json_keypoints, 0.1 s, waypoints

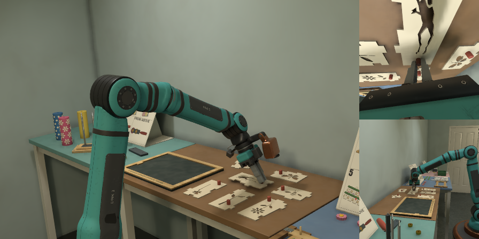R 738 101 811, 26 -39 -88, 83 56 0, 12. Camera -192 -1254 1466, 40 88 -24, 90 -43 -7
{"arm": {"points": [707.0, 147.8, 917.1, 724.8, 92.0, 811.2, 751.0, 109.6, 811.0]}}

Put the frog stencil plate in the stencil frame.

{"arm": {"points": [702.9, 153.7, 935.4, 724.9, 101.3, 829.2, 741.7, 112.2, 829.2]}}
